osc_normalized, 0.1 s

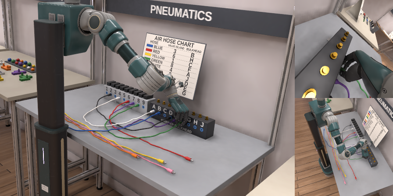R 334 -463 48, 0 5 -100, -20 -98 -5, 5, tips 14 35 124, 29 55 125, 6 55 125, -10 40 61, -21 40 56. Base. Camera -1105 -1119 714, 81 48 -32, 53 -85 6

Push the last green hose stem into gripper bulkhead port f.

[0.027, 0.003, 0.005, -0.004, -0.003, -0.025, 1.00, 0.000, 0.000, 0.000, 0.000, 0.000, 0.000, 0.000, 0.000, 0.000, 0.000, 0.000, -0.007, -0.001, -0.001, -0.008, -0.001, 0.000, -0.002]
